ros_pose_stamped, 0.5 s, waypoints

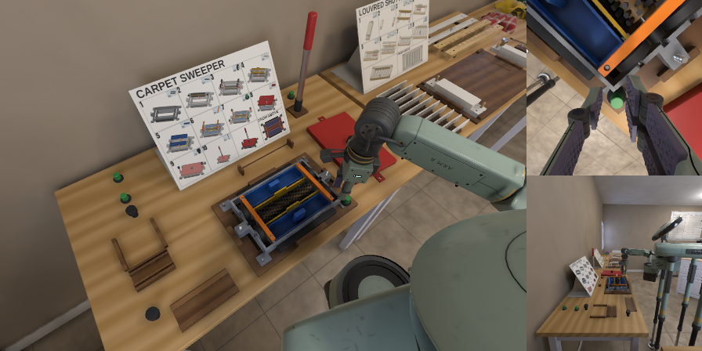R 502 -108 89, 1 0 -100, 91 -41 0, 25. Base. Camera 192 209 694, 55 -17 -82, -26 -96 2
pose: {position: {x: 0.5018, y: -0.1081, z: 0.0891}, orientation: {x: 0.839, y: 0.544, z: 0.003, w: 0.001}}
gripper: {position: 0.0254}
base: {forward: 0.0000, left: 0.0000, turn_left: 0.000}

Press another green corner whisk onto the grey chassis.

pose: {position: {x: 0.5399, y: 0.0216, z: 0.1038}, orientation: {x: 0.824, y: 0.567, z: 0.004, w: -0.002}}
gripper: {position: 0.0284}
base: {forward: 0.0000, left: 0.0001, turn_left: 0.000}
